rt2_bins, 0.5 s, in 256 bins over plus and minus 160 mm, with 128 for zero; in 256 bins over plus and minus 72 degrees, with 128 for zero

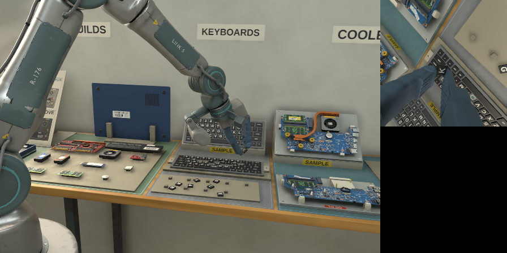R 631 -206 90, 49 -18 -85, -64 59 -49, 14. Base. Camera -217 -658 427, 77 58 -27, 60 -80 2

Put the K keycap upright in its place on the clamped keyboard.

0 139 159 116 136 184 201 222 128 128 128
